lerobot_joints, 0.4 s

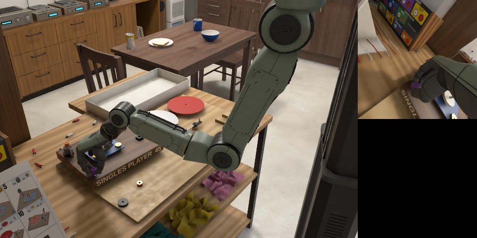R joints 0 11 96 3 -70 -4, 654 28 88, 0 0 -100, 100 8 0, 16, tips 19 37 149, 31 72 150, 8 72 150, -13 52 67. Torso joints 734. Base. Camera 56 831 869, 28 -81 -52, -94 -33 0
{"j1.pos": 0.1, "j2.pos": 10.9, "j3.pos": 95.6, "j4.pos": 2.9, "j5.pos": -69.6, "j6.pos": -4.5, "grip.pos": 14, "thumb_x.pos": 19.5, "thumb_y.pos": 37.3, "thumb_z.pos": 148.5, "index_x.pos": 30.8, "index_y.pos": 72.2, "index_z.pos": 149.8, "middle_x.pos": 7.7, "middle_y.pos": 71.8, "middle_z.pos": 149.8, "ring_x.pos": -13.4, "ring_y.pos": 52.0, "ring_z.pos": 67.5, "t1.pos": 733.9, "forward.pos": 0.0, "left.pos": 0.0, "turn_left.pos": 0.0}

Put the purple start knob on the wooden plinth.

{"j1.pos": 0.1, "j2.pos": 10.8, "j3.pos": 94.7, "j4.pos": 2.9, "j5.pos": -68.5, "j6.pos": -4.5, "grip.pos": 1, "thumb_x.pos": 21.4, "thumb_y.pos": 55.1, "thumb_z.pos": 143.2, "index_x.pos": 29.7, "index_y.pos": 63.5, "index_z.pos": 147.0, "middle_x.pos": 7.4, "middle_y.pos": 63.4, "middle_z.pos": 146.5, "ring_x.pos": -13.4, "ring_y.pos": 52.1, "ring_z.pos": 67.5, "t1.pos": 734.0, "forward.pos": 0.0, "left.pos": 0.0, "turn_left.pos": 0.0}
